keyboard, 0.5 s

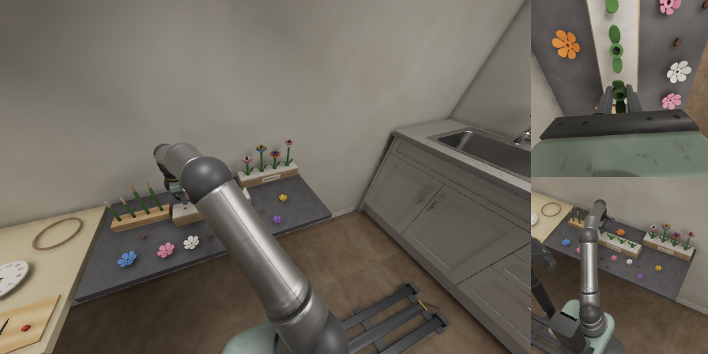R -345 552 527, 0 100 0, 36 0 -93, 23. Base. Camera 665, 0 63 78, 100 0 0

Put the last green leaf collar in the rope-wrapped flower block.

> a8 f12 s3 x6
